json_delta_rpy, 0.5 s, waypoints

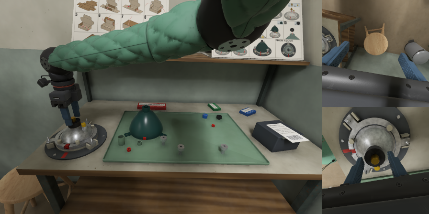R 740 107 102, 1 0 -100, 100 5 1, 53. L 572 438 296, 0 0 -100, 0 100 0, 110. Base. Camera 256 -224 401, 90 -1 -44, 1 -100 3

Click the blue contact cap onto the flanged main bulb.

{"right": {"position": {"x": 25.5, "y": -77.0, "z": 62.5}, "rotation": {"roll": -2.1, "pitch": -3.8, "yaw": 8.4}, "grip": 0.34}, "left": {"position": {"x": -0.3, "y": -0.2, "z": 0.5}}}
